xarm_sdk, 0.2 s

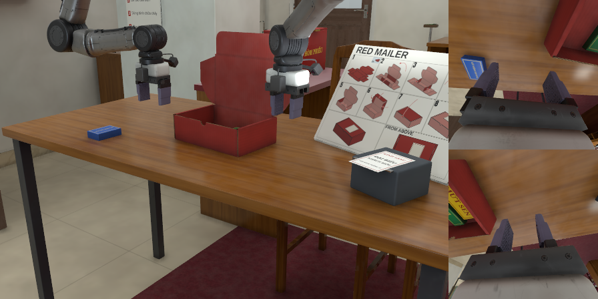R 278 -304 932, 0 0 -100, 25 -97 0, 43. L 92 74 923, 0 0 -100, 26 -97 0, 82. Base. Camera -450 -1162 1208, 51 80 -32, 84 -54 -1
right.set_servo_cartesian([278.1, -303.7, 931.7, -180.0, 0.0, 14.4])
right.set_gripper_position(393)
left.set_servo_cartesian([92.1, 74.0, 922.7, -180.0, 0.1, 15.2])
left.set_gripper_position(745)
base.move(0.0, 0.0, 0.0)

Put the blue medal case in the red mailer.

right.set_servo_cartesian([278.3, -303.4, 931.7, -180.0, -0.1, 14.4])
left.set_servo_cartesian([52.1, 111.2, 921.7, -180.0, 0.0, 15.7])
